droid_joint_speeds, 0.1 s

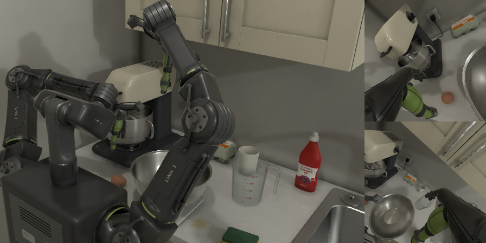R joints 158 21 -94 71 -64 106 -127, 351 -83 439, 0 0 -100, 100 0 0, 96, tips 15 -12 123, 24 105 124, 6 106 125, -10 40 66, -21 39 60. L joints 142 40 -104 123 98 -100 103, 376 177 177, -2 4 -100, -86 -50 -1, 80, tips 15 1 124, 24 -94 125, 6 -95 125, -10 -40 66, -22 -39 60. Torso joints 325. Camera -512 -713 776, 76 53 -38, 59 -81 5

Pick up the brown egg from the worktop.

[0.00, 0.00, 0.00, -0.01, 0.00, 0.01, 0.00, 0.00, 0.000, 0.000, 0.000, 0.000, 0.000, 0.000, 0.000, 0.000, 0.000, 0.000, 0.000, 0.000, 0.000, 0.000, 0.000, -0.35, -0.13, -0.27, 0.35, -0.35, 0.17, 0.80, 0.16, 0.000, 0.000, 0.000, 0.000, 0.000, 0.000, 0.000, 0.000, 0.000, 0.000, 0.000, 0.000, 0.000, 0.000, 0.000, -0.002]
